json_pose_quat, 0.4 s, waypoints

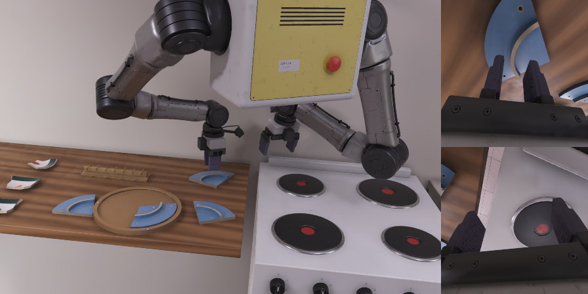R 293 -195 114, 21 3 -98, 1 -100 -3, 94. L 354 9 59, -1 0 -100, -100 5 1, 30. Base. Camera -875 560 678, 84 -39 -38, -41 -91 5
{"right": {"position": [0.293, -0.195, 0.114], "rotation": [0.014, -0.994, -0.002, -0.107], "gripper": 0.094}, "left": {"position": [0.354, 0.009, 0.059], "rotation": [0.004, 0.688, -0.726, 0.000], "gripper": 0.030}, "base": [0.000, 0.000, 0.000]}

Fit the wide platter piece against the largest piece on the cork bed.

{"right": {"position": [0.293, -0.194, 0.114]}, "left": {"position": [0.357, 0.002, 0.046], "rotation": [0.007, 0.672, -0.741, 0.002]}}
